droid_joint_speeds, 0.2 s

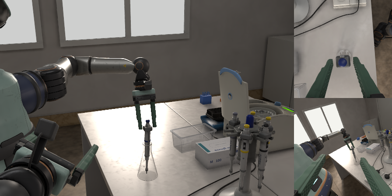R joints 49 35 -20 99 -46 84 -23, 383 -87 466, -30 95 -7, 87 24 -43, 80. L joints 95 121 -94 105 -77 83 -61, 230 548 224, 21 -21 -96, -69 -73 0, 46. Torso joints 385. Camera 760 -537 733, -42 85 -31, 90 43 -1

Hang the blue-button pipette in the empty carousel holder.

[0.00, 0.00, 0.00, 0.00, 0.00, 0.00, 0.00, 0.00, 0.00, 0.00, -0.01, 0.00, 0.00, -0.01, 0.00, 0.46, 0.000]
